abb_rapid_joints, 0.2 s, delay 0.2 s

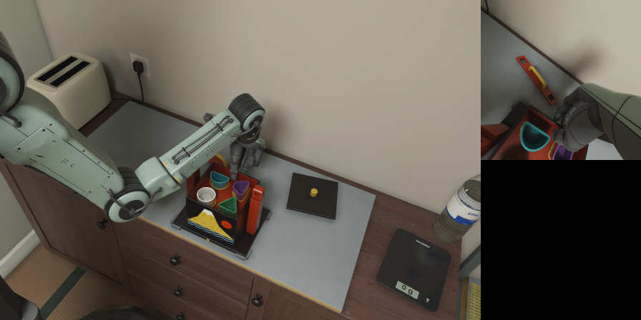R joints 31 17 97 8 -101 -27, 526 -226 954, -37 2 -93, 93 -2 -37, 15, tips 19 40 148, 30 73 150, 8 73 149, -14 48 78. Torso joints 768. Base. Camera -177 -501 1798, 64 25 -72, 42 -90 7
MoveAbsJ [30.7,17.3,97.2,8.0,-101.1,-26.6], vmax, fine, tool0;
g_MoveTo 14.7;
Set_thumb [19.1,39.5,148.1];
Set_index [30.3,73.1,149.7];
Set_middle [8.3,73.5,149.3];
Set_ring [-13.5,48.1,78.3];
Set_torso [768.1];
Set_base [0.0,0.0,0.0];

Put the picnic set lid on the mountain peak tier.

MoveAbsJ [31.3,19.3,99.1,8.0,-104.1,-24.8], vmax, fine, tool0;
g_MoveTo 37.9;
Set_thumb [19.1,27.6,148.1];
Set_index [30.2,85.1,149.6];
Set_middle [8.4,85.3,149.3];
Set_ring [-13.5,48.8,79.5];
